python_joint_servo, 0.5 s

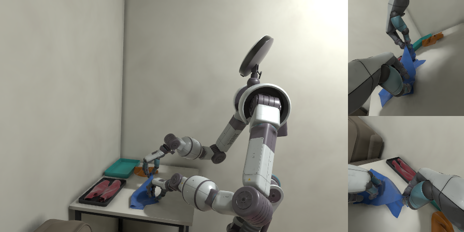R joints 32 19 -40 111 10 -77 29, 620 10 112, 6 2 -100, 95 30 7, 0, tips 20 49 152, 28 65 155, 6 64 154. L joints 19 47 -46 113 2 -28 42, 560 121 29, 35 -21 -91, -80 44 -41, 17, tips 22 -39 153, 30 -76 155, 6 -76 154. Torso joints 553. Base. Camera 266 1400 704, 16 -98 -14, -98 -17 6
right.servo_j([0.551, 0.339, -0.706, 1.931, 0.177, -1.337, 0.507])
right.gripper.move(0.000)
right.move_thumb(0.020, 0.049, 0.152)
right.move_index(0.028, 0.065, 0.155)
right.move_middle(0.006, 0.064, 0.154)
left.servo_j([0.328, 0.819, -0.801, 1.967, 0.034, -0.484, 0.736])
left.gripper.move(0.017)
left.move_thumb(0.022, -0.039, 0.153)
left.move_index(0.030, -0.076, 0.155)
left.move_middle(0.006, -0.076, 0.154)
torso.move(0.553)
base.move(0.000, 0.000, 0.000)

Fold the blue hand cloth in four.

right.servo_j([0.526, 0.346, -0.707, 1.941, 0.135, -1.285, 0.520])
right.move_thumb(0.024, 0.070, 0.144)
right.move_index(0.029, 0.049, 0.148)
right.move_middle(0.006, 0.057, 0.151)
left.servo_j([0.323, 0.829, -0.797, 1.964, 0.037, -0.471, 0.737])
left.gripper.move(0.016)
